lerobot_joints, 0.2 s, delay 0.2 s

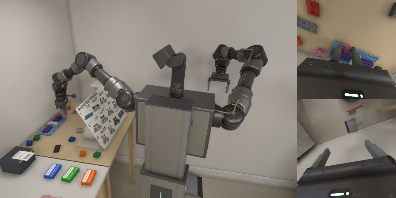R joints 130 18 -122 87 -75 38 153, 563 -206 248, 0 0 -100, 0 100 0, 110. L joints -41 126 -74 78 35 37 -128, 200 810 67, 0 0 -100, -94 -33 0, 30. Torso joints 640. Base. Camera -839 -133 833, 85 26 -45, 30 -95 1
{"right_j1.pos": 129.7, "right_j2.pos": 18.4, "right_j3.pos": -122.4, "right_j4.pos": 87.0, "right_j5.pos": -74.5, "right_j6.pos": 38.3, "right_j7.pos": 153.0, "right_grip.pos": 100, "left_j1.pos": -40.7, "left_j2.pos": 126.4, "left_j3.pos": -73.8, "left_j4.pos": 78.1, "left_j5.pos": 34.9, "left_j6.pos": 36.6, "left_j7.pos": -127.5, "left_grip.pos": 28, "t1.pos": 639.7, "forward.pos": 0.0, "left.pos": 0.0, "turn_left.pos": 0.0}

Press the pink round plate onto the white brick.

{"right_j1.pos": 129.7, "right_j2.pos": 18.3, "right_j3.pos": -122.4, "right_j4.pos": 86.9, "right_j5.pos": -74.5, "right_j6.pos": 38.3, "right_j7.pos": 153.0, "right_grip.pos": 100, "left_j1.pos": -34.9, "left_j2.pos": 116.9, "left_j3.pos": -83.3, "left_j4.pos": 65.7, "left_j5.pos": 40.4, "left_j6.pos": 41.4, "left_j7.pos": -136.5, "left_grip.pos": 0, "t1.pos": 639.7, "forward.pos": 0.1, "left.pos": 0.0, "turn_left.pos": 0.0}
